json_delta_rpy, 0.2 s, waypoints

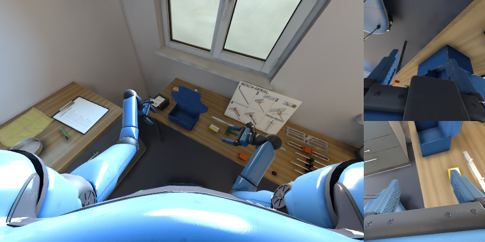R 447 -269 215, 47 67 -57, 82 -57 0, 94. L 603 229 153, -4 -42 -91, 100 -9 0, 94. Base. Camera 97 1 874, 55 2 -83, 3 -100 0

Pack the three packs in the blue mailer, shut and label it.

{"right": {"position": {"x": 1.9, "y": 0.5, "z": -0.9}, "rotation": {"roll": 0.0, "pitch": 0.1, "yaw": 0.0}}, "left": {"position": {"x": 1.4, "y": 0.4, "z": -1.5}, "rotation": {"roll": 0.0, "pitch": 0.1, "yaw": 0.0}}, "base": {"forward": 10.1, "left": 3.3, "turn_left": -0.3}}
